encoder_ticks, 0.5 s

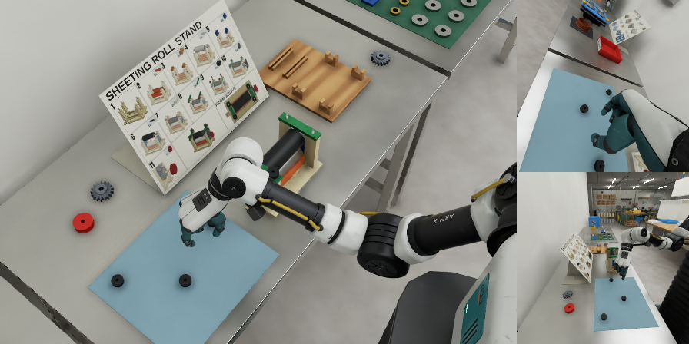R joints 26 5 86 29 -85 -40, 546 -189 122, -1 0 -100, 72 69 -1, 25, tips 15 19 124, 15 74 125, 7 44 74, -10 40 66, -21 39 60. Torso joints 451. Base. Camera 246 351 1233, 18 -54 -82, -95 -31 0
2341,2104,3030,2384,1085,1592,25,15,19,124,15,74,125,7,44,74,-10,40,66,-21,39,60,451,0,0,2048

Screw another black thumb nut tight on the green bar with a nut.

2445,2040,2793,2398,1127,1379,25,15,19,124,15,74,125,7,44,74,-10,40,66,-22,39,59,451,0,0,2048
